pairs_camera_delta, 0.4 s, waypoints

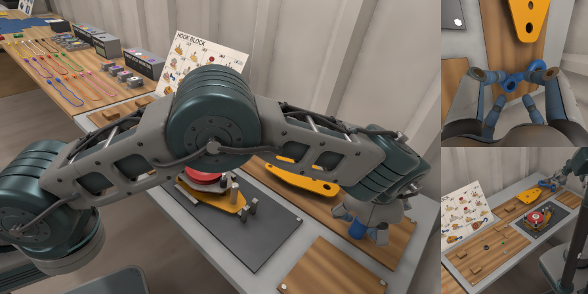R 337 156 592, 32 50 81, 95 -20 -25, 56, tips 0 -38 158, 37 0 157, 0 37 158, -38 0 158. Base. Camera 540, 5 -80 -60

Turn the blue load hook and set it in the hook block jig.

position x=-1 y=+25 z=+19 grip=+1 index index_x=+0 index_y=+0 index_z=+0 middle middle_x=+0 middle_y=+0 middle_z=+0 ring ring_x=+0 ring_y=+0 ring_z=+0 | base forward=+0 left=+0 turn_left=+0.0
